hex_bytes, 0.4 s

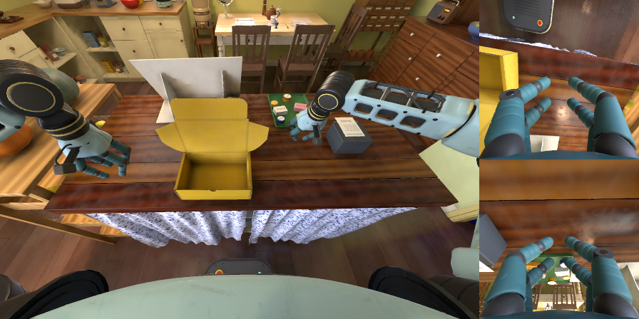R 222 415 423, 0 94 34, -100 1 -1, 16, tips 18 -16 131, 19 16 131, -19 16 131, -19 -16 131. L -332 355 234, -2 100 0, -98 -2 -17, 25, tips 19 21 131, 19 -21 131, -19 -21 131, -19 21 131. Base. Head -1 54. Camera 1423, 0 81 59, 100 0 0

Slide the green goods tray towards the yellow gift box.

3B8736AD37E66077BDDC48008008008008008008008008008008008008057FF7FE800800800C54800800800800800800800800800800800800800800800800800
